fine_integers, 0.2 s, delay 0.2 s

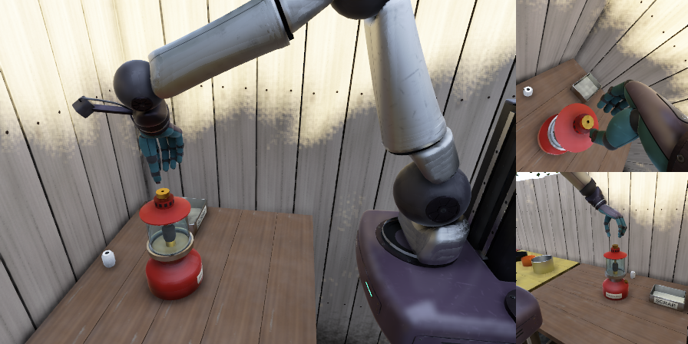R 579 -99 1145, 0 0 -100, 23 -97 0, 38, tips 14 20 124, 21 73 125, 4 73 126, -12 74 122, -27 76 110. Base. Camera 312 483 1457, 8 -88 -46, -100 -9 1
57876,-9927,114482,31179,3567,46,3820,1447,2016,12434,2095,7326,12521,404,7345,12555,-1245,7427,12183,-2737,7596,10956,0,0,0

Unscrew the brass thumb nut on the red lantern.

58192,-10003,114291,31185,3568,-1,3859,1457,1984,12438,2092,7345,12524,407,7368,12569,-1247,7441,12181,-2730,7581,10956,44,-15,-2
